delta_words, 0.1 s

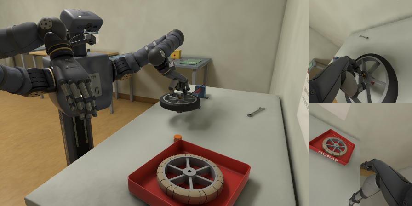R -196 212 547, 0 100 0, 66 0 -75, 96, tips 15 -12 123, 21 106 124, 4 106 125, -13 107 122, -28 104 102. L 117 320 950, 5 100 2, -90 5 -43, 2, tips 18 -34 106, 19 -58 108, 7 -44 65, -10 -41 58, -21 -40 52. Base. Camera 434, 0 35 94, 100 0 0

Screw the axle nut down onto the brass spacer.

R right 0t500500500i500500500r500500500l500500500 L right 1 cw 17 close 2t501495498i501506497m500500499r500500499l500500499 B500500500
